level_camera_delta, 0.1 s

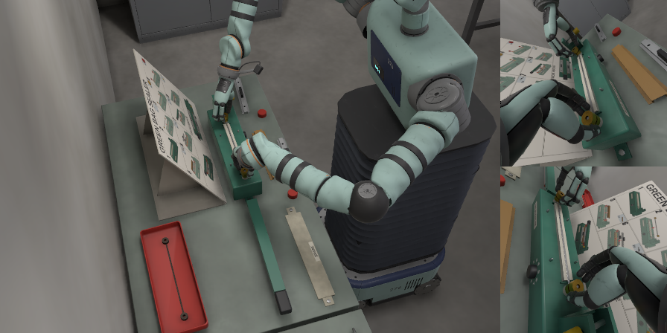R -104 1151 1174, -1 100 0, -47 -1 -88, 26, tips 13 20 105, 18 59 105, 4 59 106. L -44 1157 961, 1 100 0, 53 -1 -85, 27, tips 13 -20 104, 18 -60 106, 4 -58 105. Base. Camera 1245, -2 76 64, 100 3 0

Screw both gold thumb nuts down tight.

R499497498500476500501t500500500i500500500 L499500499501476500499t500500500i500500500m500500500 B500500500
